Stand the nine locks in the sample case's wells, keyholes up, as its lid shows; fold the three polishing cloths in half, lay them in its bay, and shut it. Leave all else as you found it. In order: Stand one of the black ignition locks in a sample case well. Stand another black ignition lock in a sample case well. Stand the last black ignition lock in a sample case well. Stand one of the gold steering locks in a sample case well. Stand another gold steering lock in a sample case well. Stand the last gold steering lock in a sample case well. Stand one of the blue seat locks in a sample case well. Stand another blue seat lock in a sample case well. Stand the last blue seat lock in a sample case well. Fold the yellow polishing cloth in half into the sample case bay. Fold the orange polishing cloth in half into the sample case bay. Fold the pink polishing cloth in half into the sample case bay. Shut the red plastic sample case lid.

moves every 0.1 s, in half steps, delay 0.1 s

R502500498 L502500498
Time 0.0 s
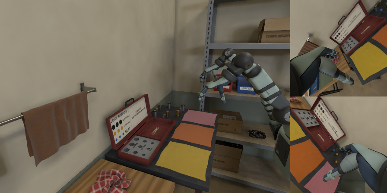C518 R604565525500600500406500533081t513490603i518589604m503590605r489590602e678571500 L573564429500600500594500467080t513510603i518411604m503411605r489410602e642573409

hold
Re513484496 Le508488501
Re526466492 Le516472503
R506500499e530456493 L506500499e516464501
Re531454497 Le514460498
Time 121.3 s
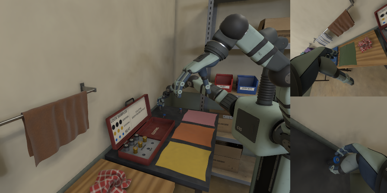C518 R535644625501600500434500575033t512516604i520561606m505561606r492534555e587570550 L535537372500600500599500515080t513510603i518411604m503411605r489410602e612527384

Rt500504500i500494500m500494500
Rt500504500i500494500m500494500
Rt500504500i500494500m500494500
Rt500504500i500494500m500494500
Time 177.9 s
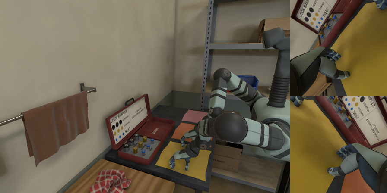C518 R562652472500600500410500543048t513509604i518569605m503570605r490570602e609549490 L541651428499600500591501457049t513491605i518431606m503429605r490430602e562562363

Rt500505500i500495500m500495500r500495500 Lt500496500i500505500m500505500r500505500
Ri500495500r500495500 Li500505500r500505500
Rt500504500i500495500r500495500 Lt500496500i500505500m500505500r500505500
Rt500504500i500495500m500495500r500495500 Lt500496500i500506500m500505500r500505500
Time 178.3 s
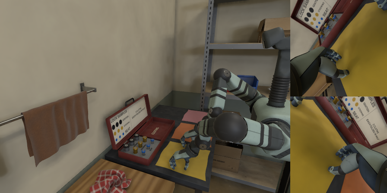C518 R562652472500600500410500543041t513512605i518563605m503568605r490564602e609549490 L541651428499600500590501457042t513488605i518436606m503430605r490436602e562562363

Rt500505500i500496500r500495500 Lt500496500i500506500m500505500r500505500
Ri500495500r500495500 Lt500495500i500506500m500505500r500505500
Rt500505500i500495500m501495500r499495500 Lt500495500i500506500m500505500r500505500
Rt500505500i500495500r499495500 Lt500495500i500506500m500505500r500505500
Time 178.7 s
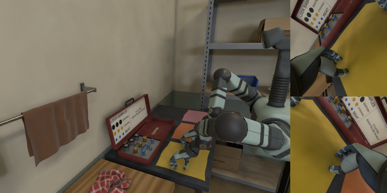C518 R562652472500600500410500543036t513514605i518558605m503567605r490558602e609549490 L541651428499600500590501457034t513484605i518443606m503432605r490442602e562562362

Rt500505500i500495500m500495500r500495500 Lt500494500i500506500m500505500r500505500
Rt500506500i500495500m500495500r500494500 Lt500494500i500507500m500506500r500505500
Rt500507500i500495500m500495500r500494500 Lt500494500i500507500r500505500
Rt500507500i500495500m500499500r500494500 Lt500494499i500508499m500506499r500505500
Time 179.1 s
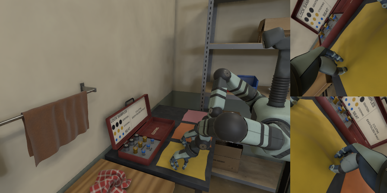C518 R562652472500600500410500543029t513517605i518552605m503565606r489551602e610549490 L541651428499600501590501457024t513478605i518448606m503435606r490448602e562562362

Rt500508499i500495500r500494500 Lt500494499i500507499m500506499r500505500
Rt500508499i500495500r500494500 Lt500494500i500504499m500505500r500505500
Rt500508499i500495500r500494500 Li500502499m500505500r500505500
Rt500507500i500494500m500499500r500494500 Lt500496500m500504500r500505500
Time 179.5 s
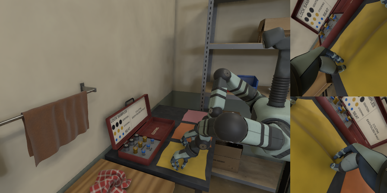C518 R562652472500600500410500543021t512523605i518547606m503566606r489544603e610549490 L541651428499600501591501458012t513471605i518451607m503442605r490454602e562562362

Ri500494499r500495499 Lt500495500m500505500r500505500
Rt500506500i500493499 Lt500494500m500505500r500506500
Rt500508499i500495498 Lm500505500
R504504501500502500500t500509499 Lt500494500m500505500
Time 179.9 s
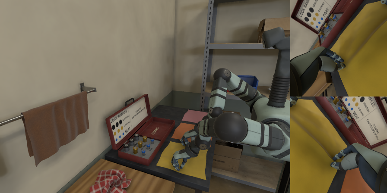C518 R562652471500600500410500543015t512526605i518542605m503566606r489539602e610549490 L541651428500600501591501458004t513466605i518450606m503447605r489460603e562562362

Rt501511497i499496499m500496499r500508500 Lt500494499m500505500
R502504502500500500500t502520493i499493497m500493498r500507500 Lm500505500
Rt503526489i498488494m501491498 Lm500505500
Lm500505500
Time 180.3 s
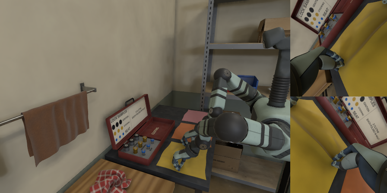C518 R562652471500600500410500543009t512529605i518540605m503561604r489544602e610549490 L541651428500600501591501458000t513460604i518450606m503453605r490462602e562562362

Lm500505500
Rt503524490r500499500 Lm500506500
Rm500497500 Lm500506499
Lt500497499i500505499m501503499r500499500
Lt501488496i499509497m501504497r500500499
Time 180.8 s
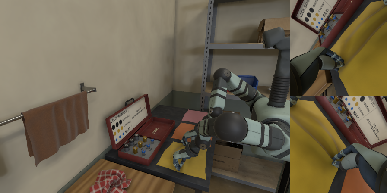C518 R562652471500600500410500543006t512531605i519540605m504558604r489545602e610549490 L541651428499600501591501457000t513461605i518452606m503457607r490462602e562562363

Rt503524490 Lt502481491i499513495m501506496
Lt502479490i499513494
Ri497487494 Lt502480490i499515494m501507496
Lt503481491m501507497r500500501
